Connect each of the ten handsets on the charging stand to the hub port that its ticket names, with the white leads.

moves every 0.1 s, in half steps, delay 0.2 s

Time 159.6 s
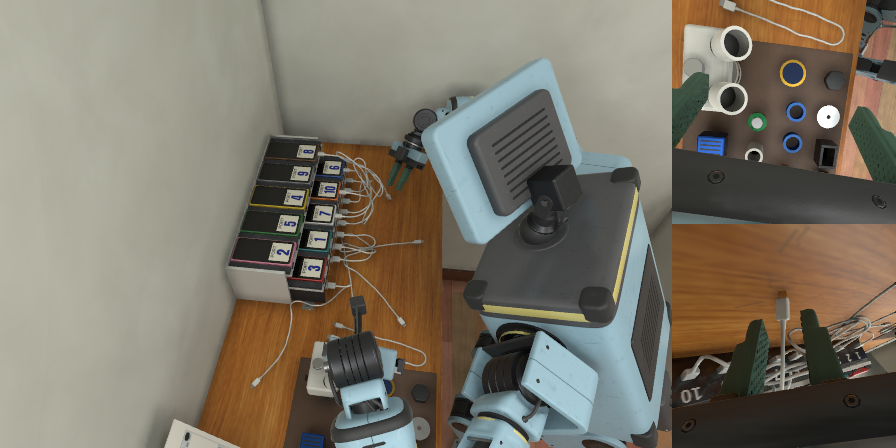C551 R533772501456572447561481423027e632721521 L506714340510591540597500476110e524706259

hold
hold
R498506496498500498500
R494514492498500496500
R491518488498500496500
R491518488
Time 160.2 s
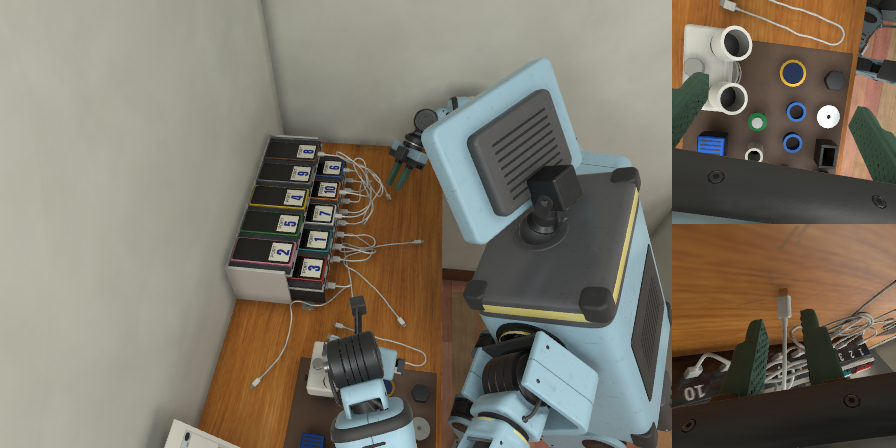C551 R532773500457573446561480424027e631722521 L506714340510591540597500476110e524706259

R491518488
R491516488
R494510492
hold
R500500500
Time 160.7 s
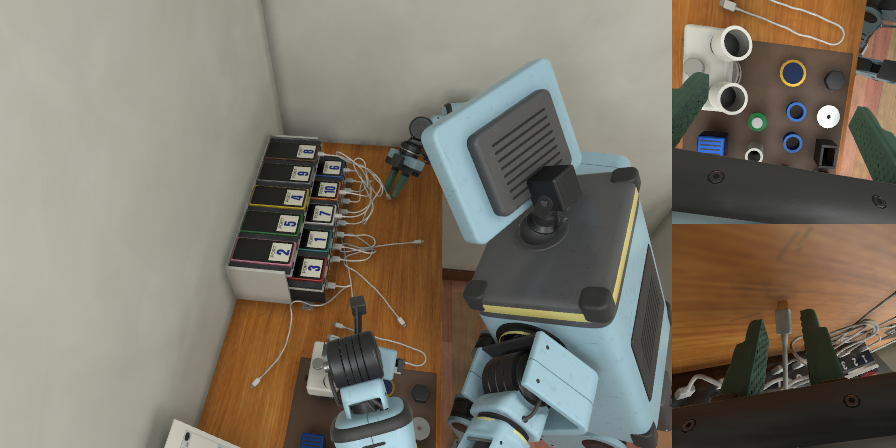C551 R530778497458573446561479424027e628724521 L506714340510591540597500476110e524706259

hold
R500500500500500500473
hold
hold
hold
hold
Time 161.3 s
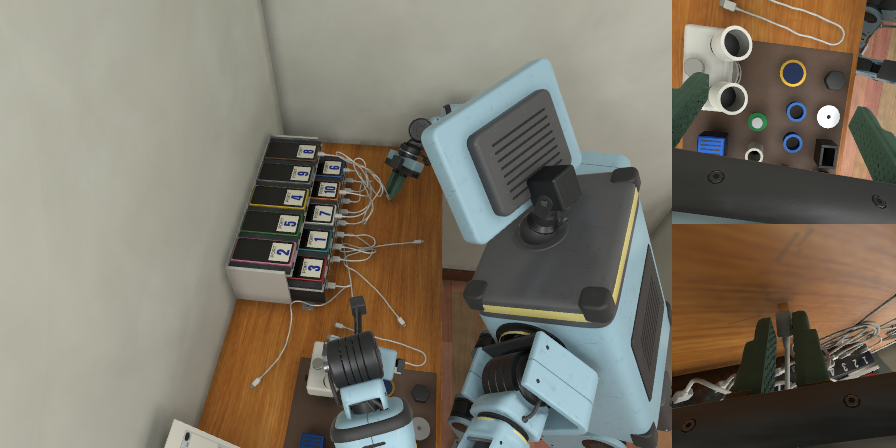C551 R530778497458573446561479424011e628724521 L505714340510591540597500476110e524706259

hold
R512482493508492492500
R523464481519480483500
R525462473531470477500
R523470471539464474500
R519472475541460476500
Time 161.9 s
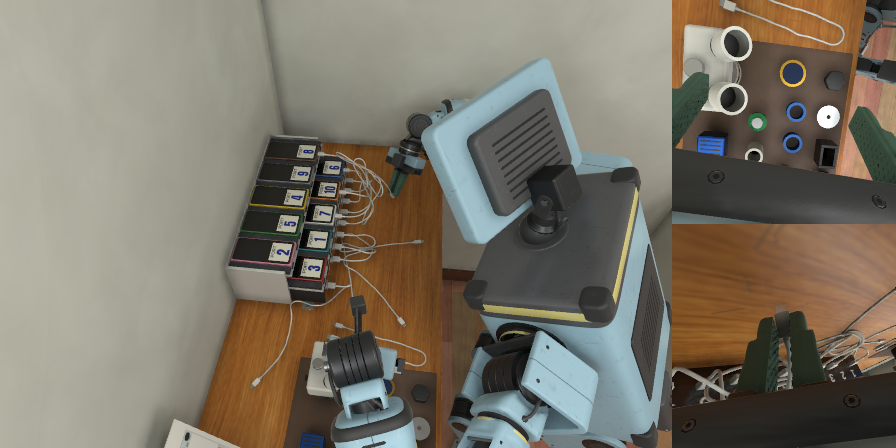C551 R534772493472583451569482430011e625719521 L506714340510591540597500476110e524706259

R515472479539456482500e440460491
R507472482537450488500
R501472486534448492500
R494474490530446495500
R490474494526444497500
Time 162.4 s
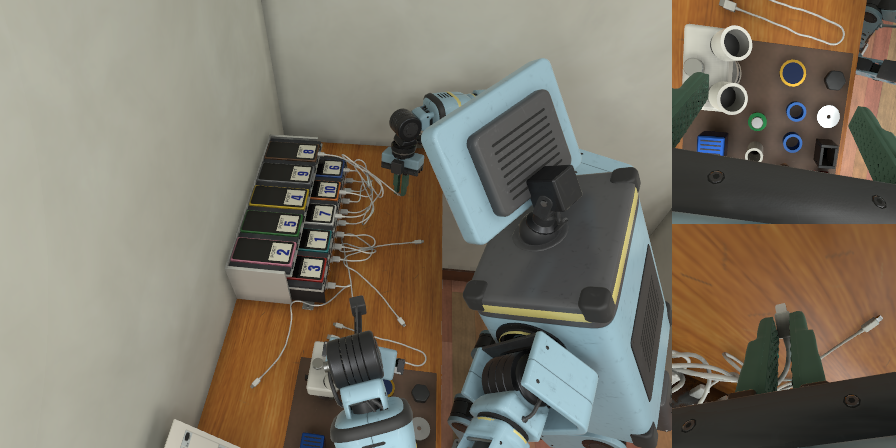C551 R536764488501598480591491460011e610710518 L506714340510591540597500476110e524706259

R486474495524442501500
R482476495522442503500e469476486
R480476495522442505500e475474487
R478474497522442507500e480478489
R474474497520444509500e484484491
